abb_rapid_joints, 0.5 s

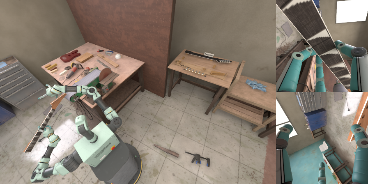R joints 119 7 -85 61 -120 65 63, 710 73 1253, 80 41 -44, -60 48 -64, 142, tips 0 -82 147, 71 41 147, -72 41 147. L joints 52 54 -59 116 5 -75 -52, 657 327 962, 99 16 0, -7 43 90, 37, tips 0 42 149, 9 -16 148, -10 -16 148. Torso joints 245. Base. Camera -515 -75 2022, 52 -42 -75, -71 -69 -11
T_ROB_R: MoveAbsJ [119.2,7.1,-85.1,60.6,-120.3,65.4,63.3], vmax, fine, tool0;
T_ROB_R: g_MoveTo 142.1;
T_ROB_R: Set_thumb [0.0,-82.1,146.6];
T_ROB_R: Set_index [70.7,40.8,146.7];
T_ROB_R: Set_middle [-71.7,41.3,146.7];
T_ROB_L: MoveAbsJ [51.9,53.8,-58.7,115.8,5.2,-75.4,-52.5], vmax, fine, tool0;
T_ROB_L: g_MoveTo 36.8;
T_ROB_L: Set_thumb [0.0,42.1,149.1];
T_ROB_L: Set_index [9.4,-16.0,148.1];
T_ROB_L: Set_middle [-10.1,-15.5,147.9];
Set_torso [245.2];
Set_base [0.0,0.0,0.0];

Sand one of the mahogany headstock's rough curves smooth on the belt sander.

T_ROB_R: MoveAbsJ [114.4,5.9,-84.7,59.3,-122.5,59.3,63.8], vmax, fine, tool0;
T_ROB_R: Set_thumb [0.0,-81.8,146.7];
T_ROB_R: Set_index [70.7,40.8,146.8];
T_ROB_R: Set_middle [-72.0,42.0,146.8];
T_ROB_L: MoveAbsJ [51.8,53.5,-58.6,115.9,5.3,-76.2,-52.4], vmax, fine, tool0;
T_ROB_L: g_MoveTo 22.2;
T_ROB_L: Set_thumb [0.0,-3.3,129.3];
T_ROB_L: Set_index [-2.4,15.5,134.0];
T_ROB_L: Set_middle [1.4,15.0,134.0];
Set_base [0.0,0.1,0.0];
